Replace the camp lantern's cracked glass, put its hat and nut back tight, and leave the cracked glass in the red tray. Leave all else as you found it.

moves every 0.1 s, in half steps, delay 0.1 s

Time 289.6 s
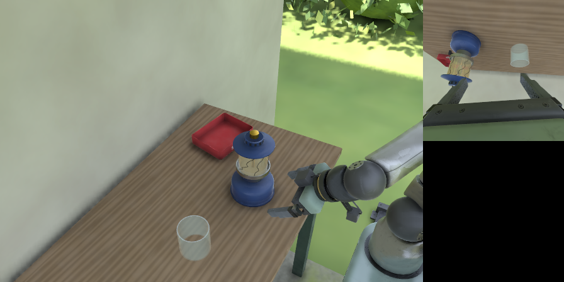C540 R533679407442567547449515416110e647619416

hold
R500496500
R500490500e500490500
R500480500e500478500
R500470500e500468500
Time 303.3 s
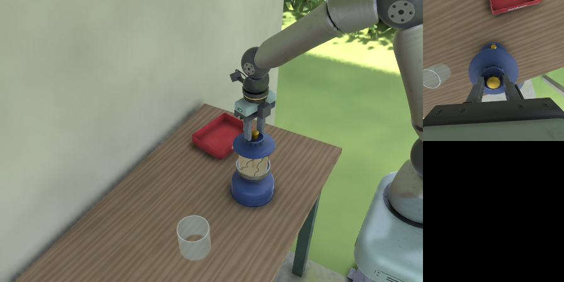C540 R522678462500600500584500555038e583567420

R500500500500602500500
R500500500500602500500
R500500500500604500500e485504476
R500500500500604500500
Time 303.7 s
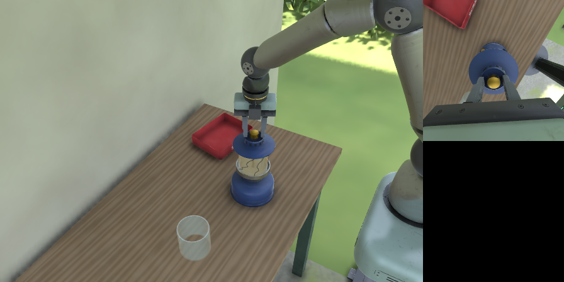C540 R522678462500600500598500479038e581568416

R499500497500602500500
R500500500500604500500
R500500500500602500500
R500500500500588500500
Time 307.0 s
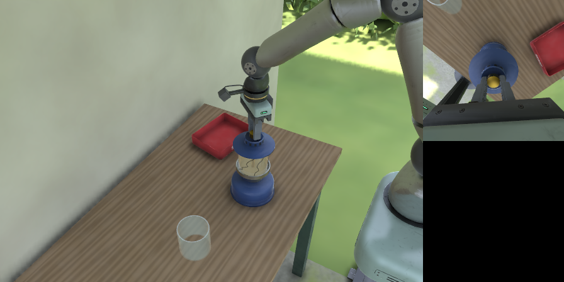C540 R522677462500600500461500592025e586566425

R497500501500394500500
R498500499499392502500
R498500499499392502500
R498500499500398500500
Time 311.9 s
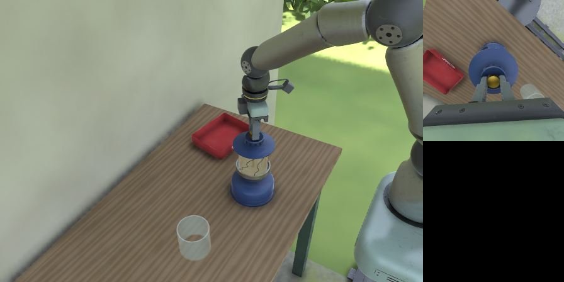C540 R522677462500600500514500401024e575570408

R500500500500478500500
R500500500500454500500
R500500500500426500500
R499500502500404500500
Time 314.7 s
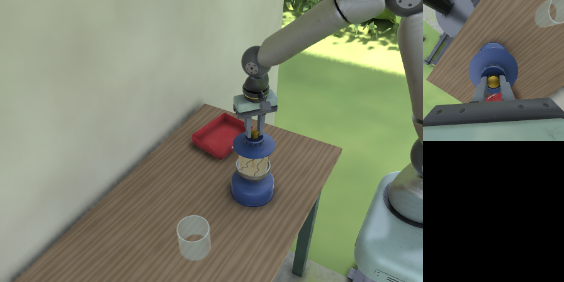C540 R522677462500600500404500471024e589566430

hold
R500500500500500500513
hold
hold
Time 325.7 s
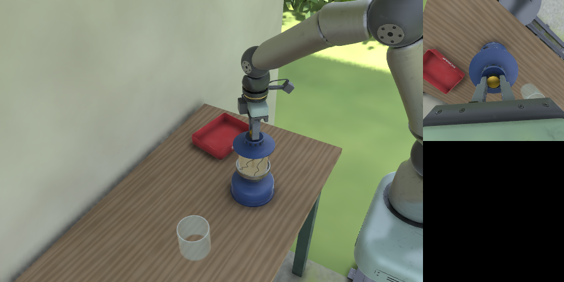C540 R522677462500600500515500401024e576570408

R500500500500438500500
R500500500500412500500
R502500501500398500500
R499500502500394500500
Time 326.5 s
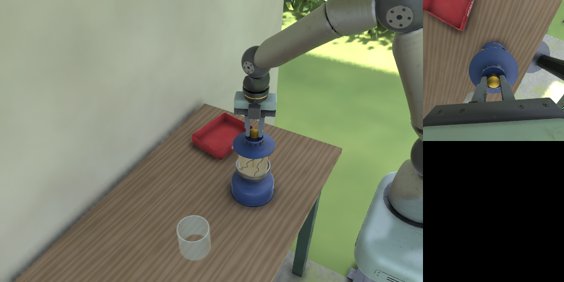C540 R522677462500600500600500494024e581567416

R499500502500394500500
R499500502500392500500
R499500502500392500500
R499500502500394500500
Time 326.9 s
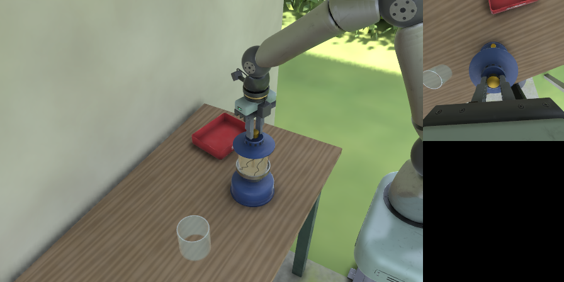C540 R522677462500600500573500568024e584567420

R497500501502394501500e503500508
R497500501502392501500
R497500501500392500500
R497500501500394500500
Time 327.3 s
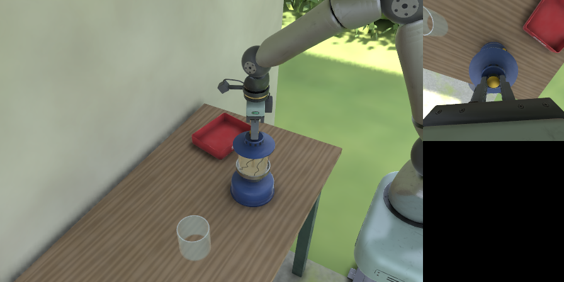C540 R522677462500600500500500600024e585566423

R497500501502394501500
R497500501502392501500
R498500499500392500500
R498500499500394500500
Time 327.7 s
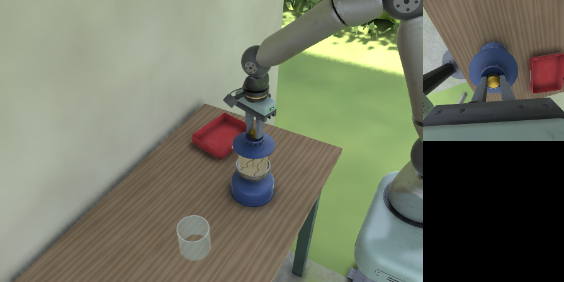C540 R522677462500600500427500568024e587566426

R498500499500394500500
R498500499499392502500
R498500499499406502500
R498500499500432500500
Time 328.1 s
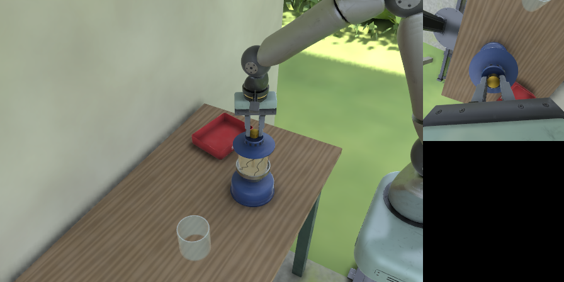C540 R522677462500600500400500495024e589566430

R498500499500460500500
R500500500499484502500
hold
hold
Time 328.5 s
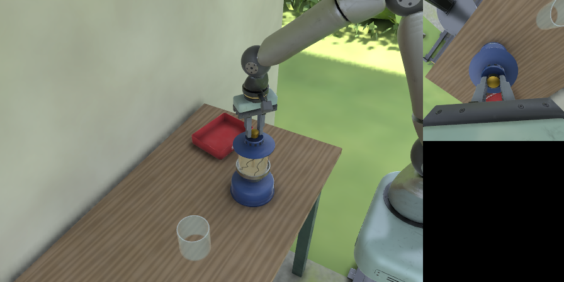C540 R522677462500600500405500469024e589566431

R500500500500500500513
hold
hold
R500500500
R500500500500506500500
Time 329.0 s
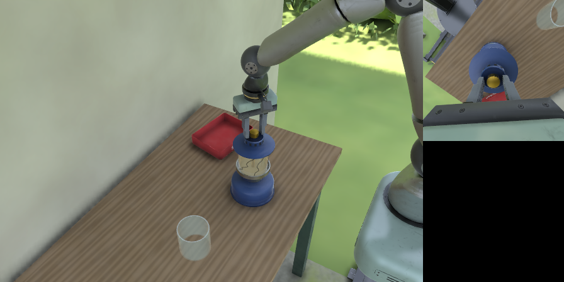C540 R522677462500600500405500469037e589566431

R500500500500530500500
R500500500500558500500
R499500497500582500500
R500500500500596500500
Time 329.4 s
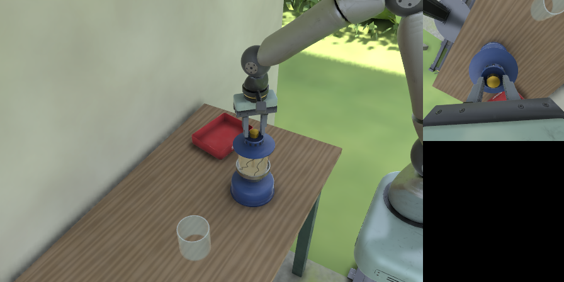C540 R522677462500600500400500492037e589566430

R500500500500602500500
R500500500500604500500
R500500500500602500500e490500478
R500500500500602500500
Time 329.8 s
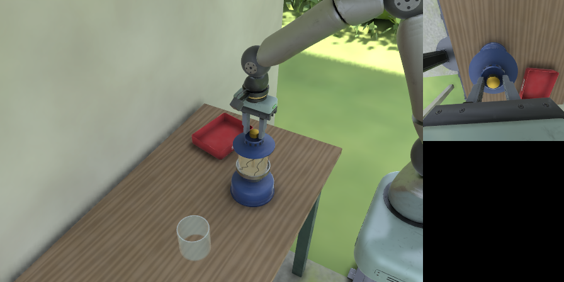C540 R522677462500600500422500563037e587566428

R500500500500604500500
R500500500500604500500
R500500500500604500500
R500500500501602498500
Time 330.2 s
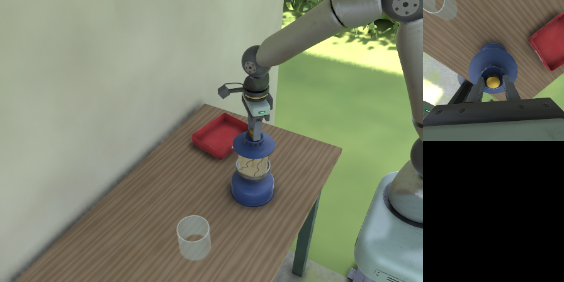C540 R522677462500600500490500599037e586566424

R500500500500602500500
R500500500500604500500
R500500500500604500500
R498500499500604500500
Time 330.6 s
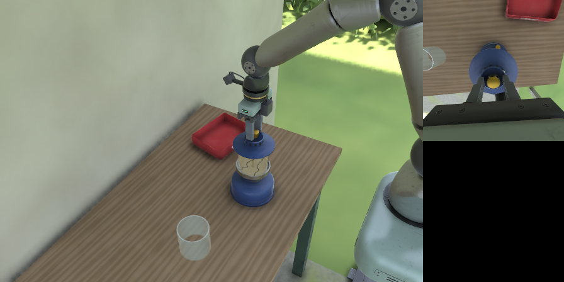C540 R522677462500600500564500577037e584567421

R500500500500602500500
R500500500500602500500
R500500500500604500500
R500500500500604500500
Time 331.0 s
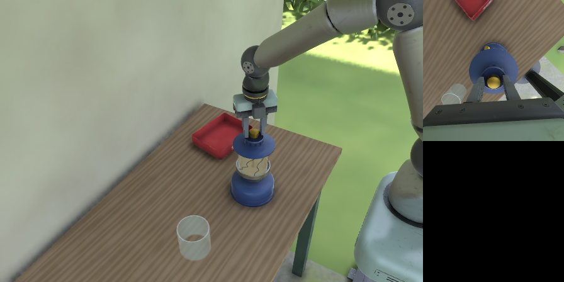C540 R522677462500600500600500509037e582567417

R502500501500602500500
R500500500500602500500e485506476
R500500500500604500500
R498500499500602500500
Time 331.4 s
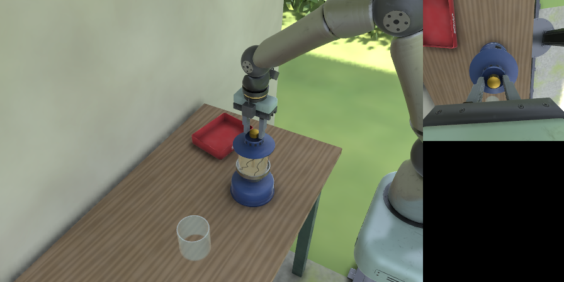C540 R522677462500600500577500436037e579568413

R500500500500588500500
R500500500500570500500
R501500498500540500500
R500500500500514500500
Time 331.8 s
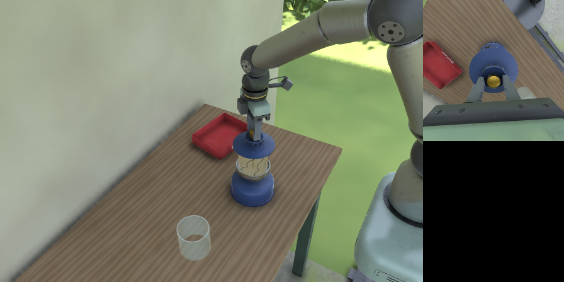C540 R522677462500600500520500402037e576570409

hold
hold
R500500500500498500477
hold
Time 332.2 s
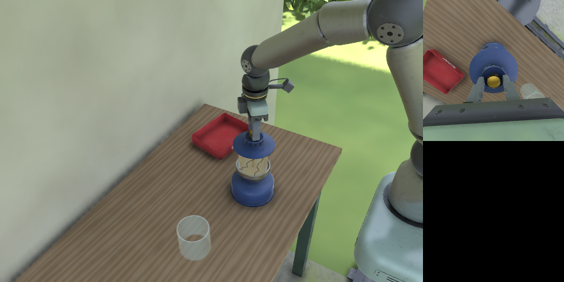C540 R522677462500600500514500401037e576570408

hold
hold
R500500500500496500500
R500500500500478500500
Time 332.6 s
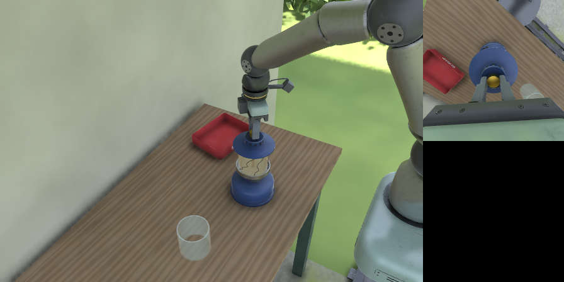C540 R522677462500600500515500401025e576570408

R500500500500454500500
R500500500500424500500
R500500500500402500500
R500500500500394500500
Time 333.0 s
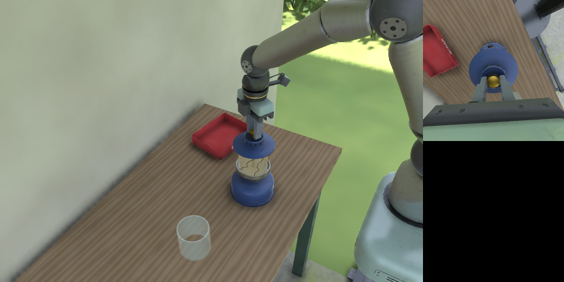C540 R522677462500600500556500417025e578569411

R499500502500392500500
R499500502500392500500
R499500502500392500500
R499500502500392500500
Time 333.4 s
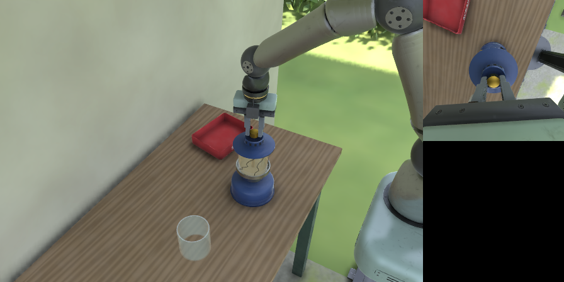C540 R522677462501600500599499484025e581567416

R499500502500392500500
R499500502500392500500
R499500502500392500500
R499500502500392500500
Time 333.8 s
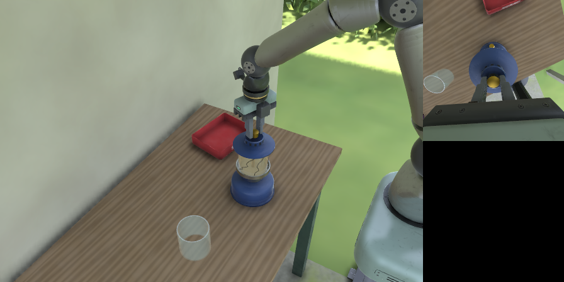C540 R522677462500600500578500562025e583567420

R497500501500392500500
R497500501500392500500
R497500501500392500500e504500511
R497500501500392500500
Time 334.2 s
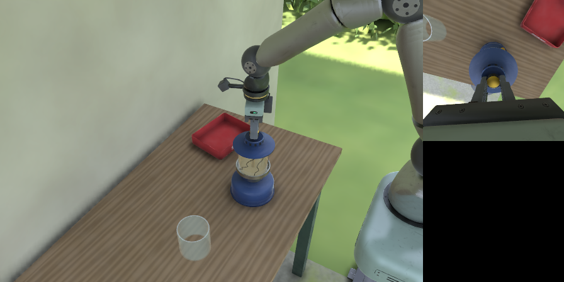C540 R522677462500600500508500600025e586566423

R497500501500390500500
R498500499500390500500
R498500499500392500500
R498500499500392500500
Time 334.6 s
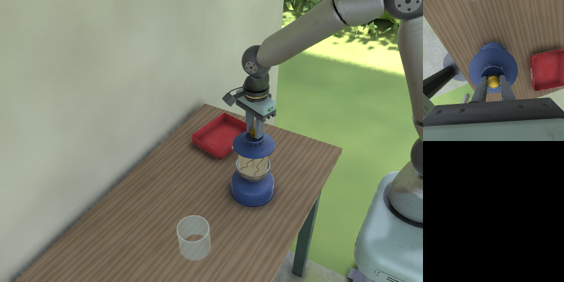C540 R522677462500600500431500572025e587566426

R498500499500398500500
R498500499500418500500
R500500500500444500500
R500500500500464500500
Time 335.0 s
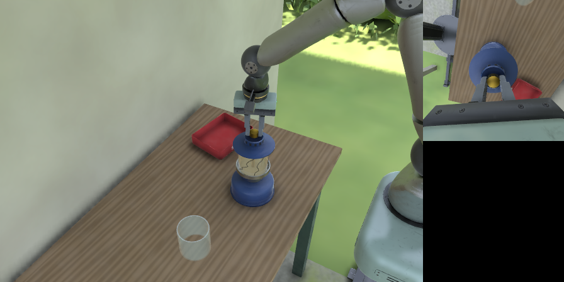C540 R522677462500600500401500513025e589566429

R500498500500474500500
R500496500500480500500
R500494500500486500500
hold
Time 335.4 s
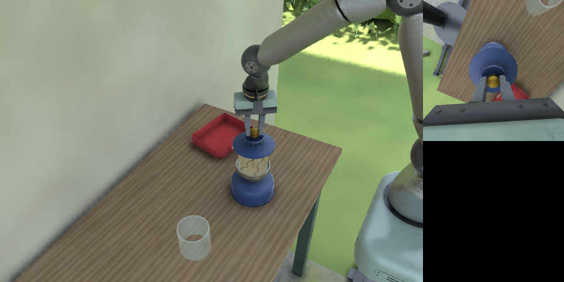C540 R522676462500600500400500493025e589566430

hold
hold
R500492500
R500482500
R501478498
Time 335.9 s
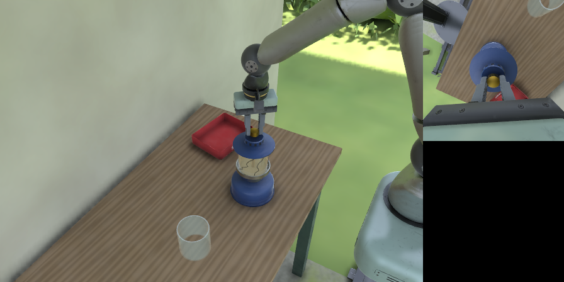C540 R522675463500600500400500492025e590566430

R501482498
R500490500
hold
R500498500
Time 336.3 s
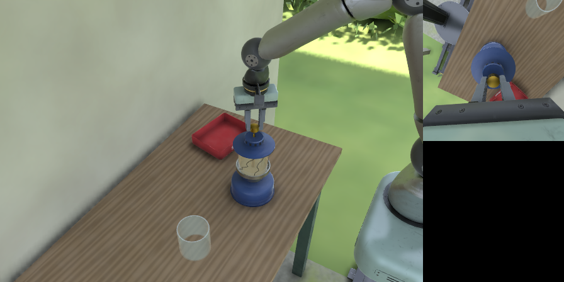C540 R522671462500600500400500492025e591565428

hold
B500499500
B500493500
B500482500
B500469500
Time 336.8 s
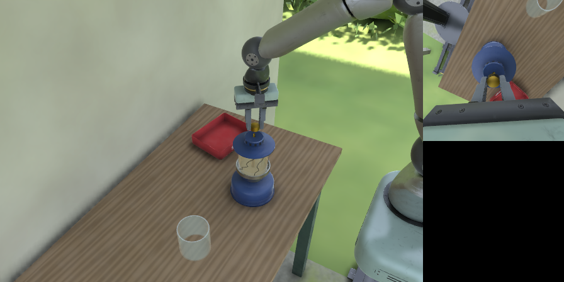C540 R523671464500600501400500492025e592565429

B500458500
B500449500
B500442500
B500438500
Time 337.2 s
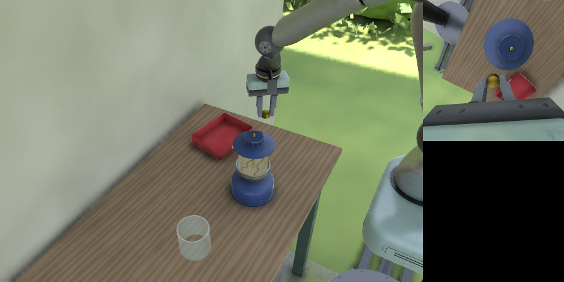C540 R534671480500600500400500492025e601565444

B500437500
B500440500
R500500500500498500500 B500445500
B500451500
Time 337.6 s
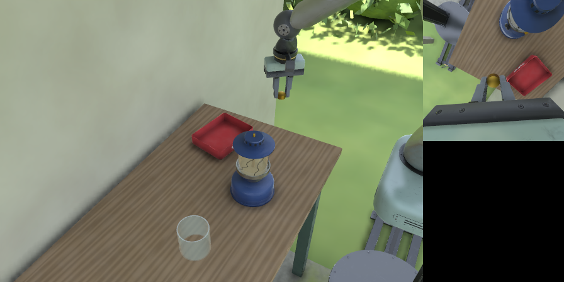C540 R549671504500600500400500492025e616565467

B500461500
B500472500
B500485500
hold
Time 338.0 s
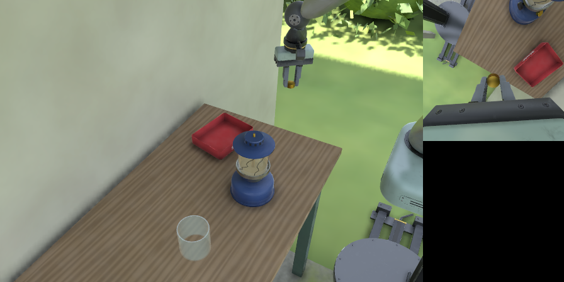C540 R557671517500600500400500491025e626565482

hold
R500512489500504500500 B500500500
R506526483500508500500
R508546468500512500500
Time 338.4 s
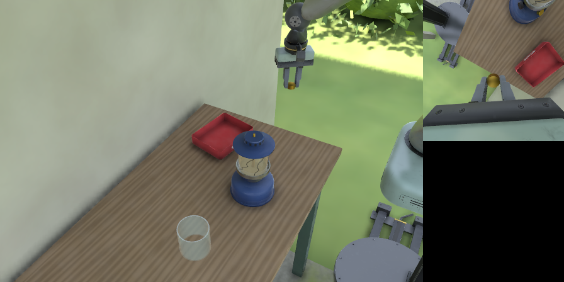C540 R557673516500600500400500493025e626565483

R508564453500518500500
R509576445500522500500
R512578444500524500500
R512576444500526500500
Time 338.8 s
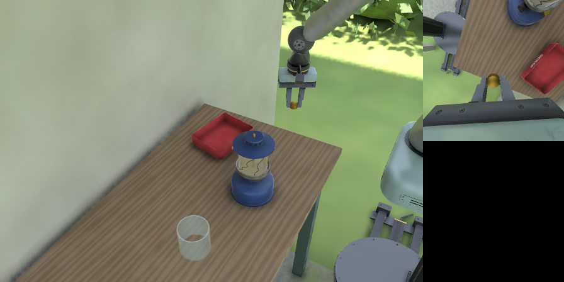C540 R559688506500600500400500507025e622567483

R511574446500528500500
R510574448500528500500
R511574446500528500500
R510574448499530502500
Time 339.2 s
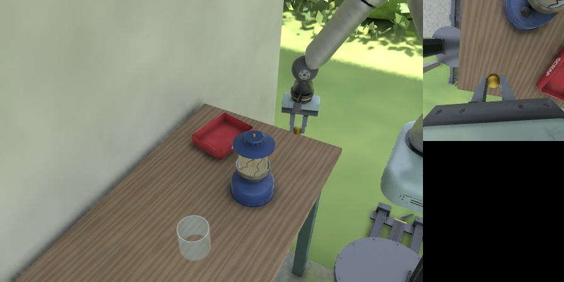C540 R562705494500600500404500528025e613571481

R509572449499532502500
R509570449500532500500
R509568449500532500500
R511564457500530500500
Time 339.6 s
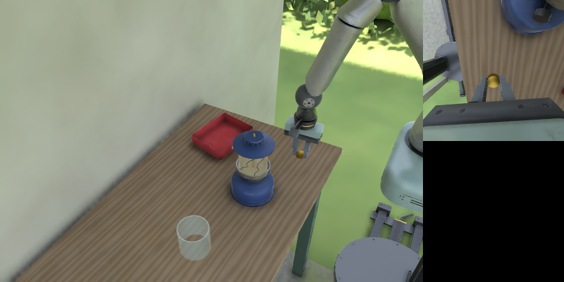C540 R564721482500600500414500551025e600578477

R508558467500524500500
R503546479500514500500
R500536489500506500500
R502524496
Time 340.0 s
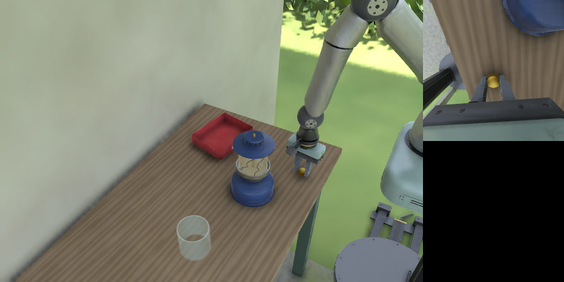C540 R565733476500600500423500563025e590586472

R501514498
R500506500
hold
hold
R500502500500500500521
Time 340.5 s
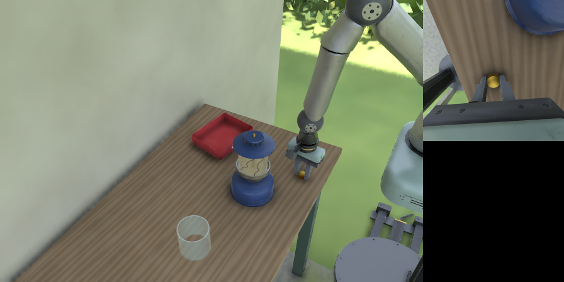C540 R565735476500600500423500564025e587589472

hold
R500502500
hold
R500488500
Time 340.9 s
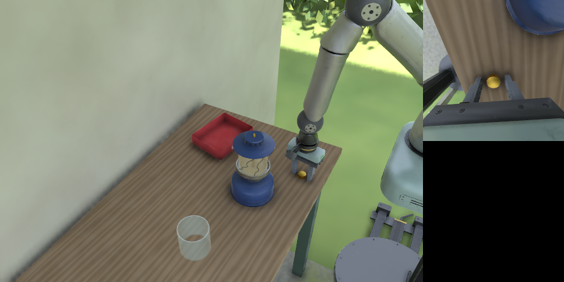C540 R565736476500600500423500564046e587589472

R500464500499500502500
R493446497498506505538
R483438494495516511500
R475436491493522516500
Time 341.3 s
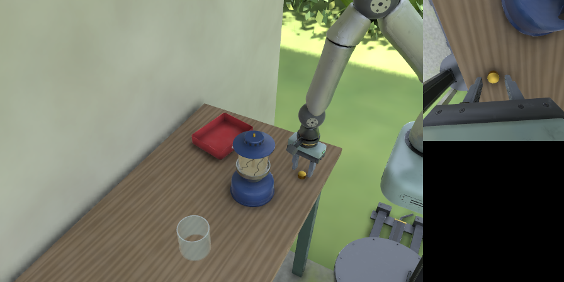C540 R564729475498600500424499565058e592584472

R473436488491524520500
R470438489491526520500
R470440489491528520500
R470438489490528522500
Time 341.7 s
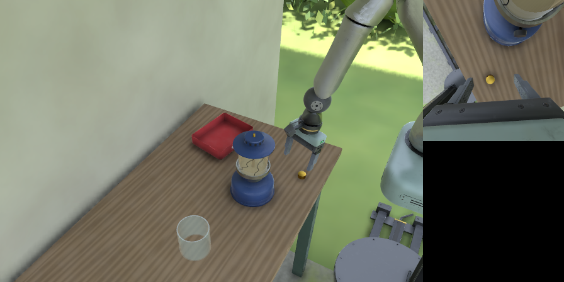C540 R558715473484599496438493578084e605574474

R468438488490528522500
R469438491491526520500
R467438490493526521500
R469438491492528523500
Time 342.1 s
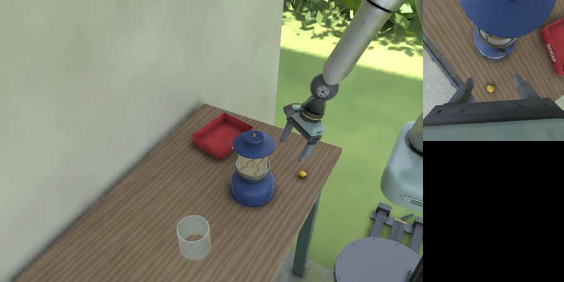C540 R552701471467594494457490590084e617567474

R470436489490528522500
R468438488490526522500
R460438486492524523500
R453440483489524524500
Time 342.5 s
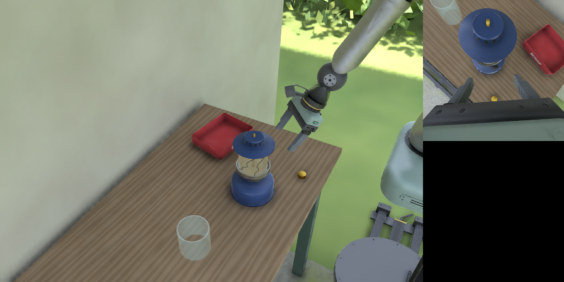C540 R545687469450587497479491597084e627563471

R445440480489522526500
R440442477490520526500
R436446471490518526500e497500497
R451460478491514520500e492502503
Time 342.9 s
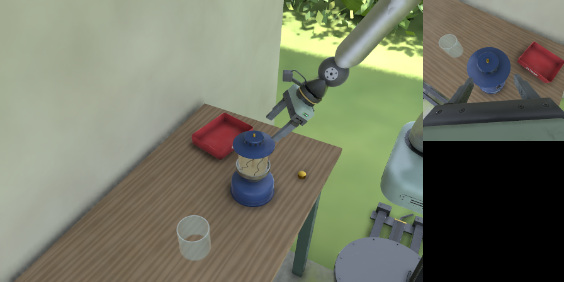C540 R533673465435576501497496600084e632561468

R477482492e497502503
R495494498
hold
hold
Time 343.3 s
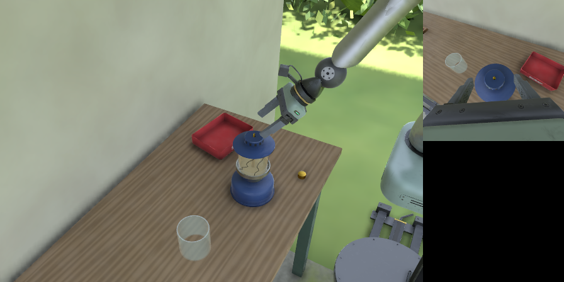C540 R527668462428570503504500600084e631562468

R494512499
R487526501
R479538502
R478542501501502503500
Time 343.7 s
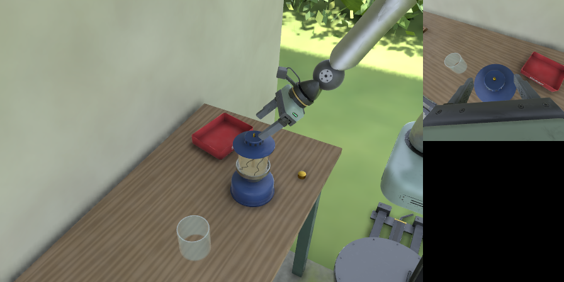C540 R525671462428570502504500600084e627563470

R478538499
R483530499500500500500
R488520501
R495512502
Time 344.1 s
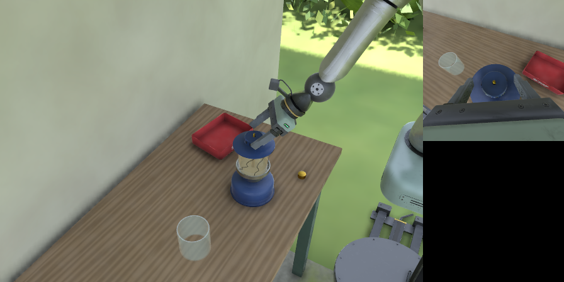C540 R520679462428569503504500600084e617567473

R498506499
hold
R500500500
R502500501500500500460
